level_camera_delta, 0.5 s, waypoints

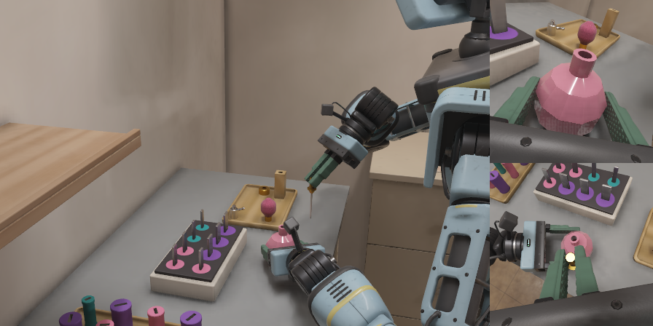R 151 467 1090, -66 72 -24, -35 -1 94, 10. L 87 625 1065, -23 27 93, 97 0 24, 75. Base. Camera 660, 0 37 93, 100 0 0

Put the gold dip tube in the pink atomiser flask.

R440505479500500500490 L500500500500500500490 B500500500
